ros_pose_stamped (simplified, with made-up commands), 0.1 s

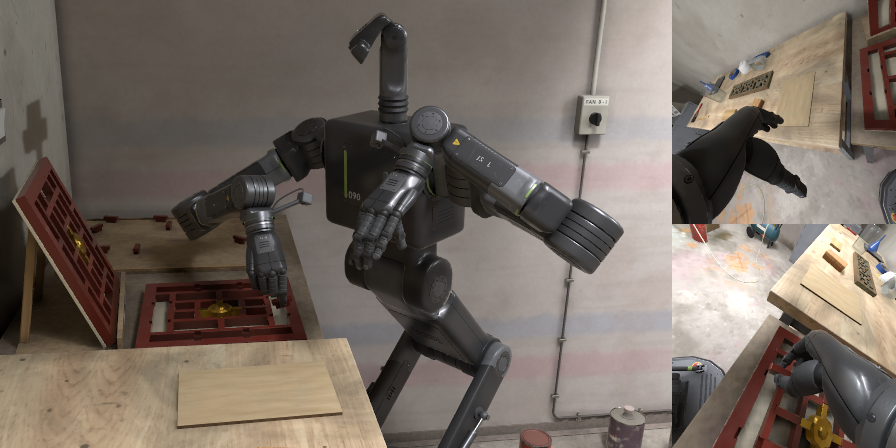R 333 -2 910, -19 0 -98, 57 82 -11, 0, tips 15 37 124, 16 59 125, 7 45 63, -10 42 56, -22 42 51. L 338 256 1080, 0 0 -100, -100 0 0, 96, tips 15 12 123, 21 -106 124, 4 -106 125, -13 -107 122, -28 -104 102. Base. Camera 1240 1021 1497, -69 -66 -30, -70 72 2
right_pose: {position: {x: 0.3326, y: -0.0024, z: 0.9102}, orientation: {x: -0.302, y: -0.949, z: 0.028, w: 0.093}}
right_gripper: {position: 0.0000}
right_thumb: {thumb_x: 0.0151, thumb_y: 0.0374, thumb_z: 0.1243}
right_index: {index_x: 0.0162, index_y: 0.0591, index_z: 0.1250}
right_middle: {middle_x: 0.0067, middle_y: 0.0447, middle_z: 0.0626}
right_ring: {ring_x: -0.0101, ring_y: 0.0421, ring_z: 0.0560}
right_little: {little_x: -0.0219, little_y: 0.0419, little_z: 0.0508}
left_pose: {position: {x: 0.3382, y: 0.2557, z: 1.0805}, orientation: {x: 0.707, y: -0.707, z: -0.001, w: 0.001}}
left_gripper: {position: 0.0960}
left_thumb: {thumb_x: 0.0150, thumb_y: 0.0120, thumb_z: 0.1231}
left_index: {index_x: 0.0211, index_y: -0.1057, index_z: 0.1242}
left_middle: {middle_x: 0.0040, middle_y: -0.1062, middle_z: 0.1253}
left_ring: {ring_x: -0.0126, ring_y: -0.1069, ring_z: 0.1215}
left_little: {little_x: -0.0282, little_y: -0.1044, little_z: 0.1022}
base: {forward: 0.0000, left: 0.0000, turn_left: 0.000}

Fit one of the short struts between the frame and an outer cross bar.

right_pose: {position: {x: 0.3322, y: -0.0032, z: 0.9007}, orientation: {x: -0.302, y: -0.948, z: 0.025, w: 0.093}}
right_gripper: {position: 0.0003}
right_thumb: {thumb_x: 0.0163, thumb_y: 0.0500, thumb_z: 0.1199}
right_index: {index_x: 0.0180, index_y: 0.0469, index_z: 0.1205}
right_middle: {middle_x: 0.0066, middle_y: 0.0449, middle_z: 0.0632}
right_ring: {ring_x: -0.0105, ring_y: 0.0416, ring_z: 0.0566}
right_little: {little_x: -0.0214, little_y: 0.0414, little_z: 0.0511}
left_pose: {position: {x: 0.3381, y: 0.2552, z: 1.0806}, orientation: {x: 0.707, y: -0.707, z: -0.001, w: 0.000}}
base: {forward: 0.0001, left: 0.0000, turn_left: 0.000}
